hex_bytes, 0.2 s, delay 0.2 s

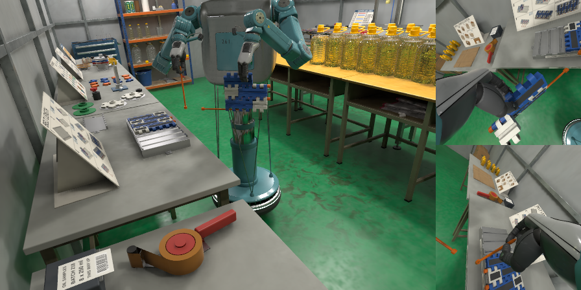R -181 262 1264, -1 100 -9, -27 -9 -96, 0, tips 18 36 106, 19 53 108, 7 45 62. L 88 280 1200, 0 96 28, 34 -26 90, 11, tips 16 -33 124, 20 -59 126, 4 -59 124. Base. Camera 1365, -3 43 90, 100 8 0

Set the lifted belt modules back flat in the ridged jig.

800800800800800800FF3800800800800800800800800800800800800800800800FFF80080080080080080080080080094F6D7668
